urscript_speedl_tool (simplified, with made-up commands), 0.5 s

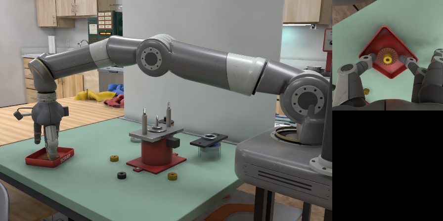R -382 387 1076, 0 100 0, -43 0 90, 62, tips 0 -43 176, 30 121 160, 0 42 178, -30 121 160. Camera 415, 0 22 98, 100 -1 0

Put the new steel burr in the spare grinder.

speedl(in_tool([0.000, 0.000, -0.036, 0.00, 0.00, 0.00]), a=5)
rq_move(151)
set_thumb([0.000, 0.000, 0.000])
set_index([0.000, 0.005, -0.003])
set_middle([0.000, 0.000, 0.000])
set_ring([0.000, 0.002, -0.002])
